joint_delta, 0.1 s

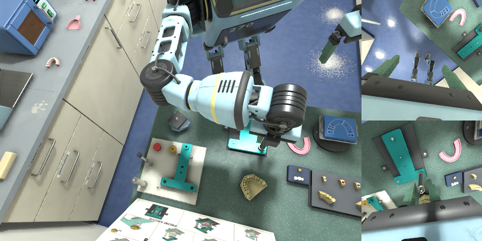R joints 128 28 -84 85 96 -100 -91, 563 -140 102, 1 1 -100, 53 85 1, 28. L joints 145 31 -82 106 -63 104 -100, 420 112 214, 0 0 -100, 0 -100 0, 110. Torso joints 373. Base. Camera 725 -340 733, -43 -4 -90, 24 96 -15

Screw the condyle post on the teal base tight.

R492498510500492493216500 L493500505501496503502500 T501
